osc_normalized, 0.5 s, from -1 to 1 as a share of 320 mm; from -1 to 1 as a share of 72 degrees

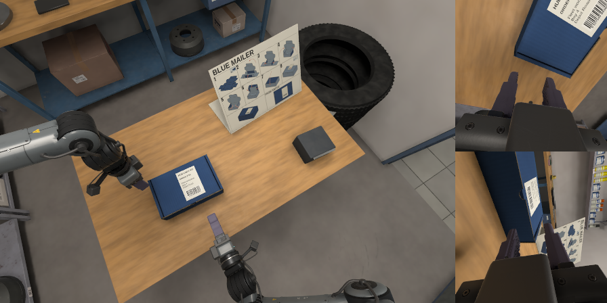R 253 60 103, 82 52 -24, 20 13 97, 40. L 346 313 177, -8 -9 -99, -67 -73 12, 40. Base. Camera 216 6 865, 36 4 -93, 11 -99 0

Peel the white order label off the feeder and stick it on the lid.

done
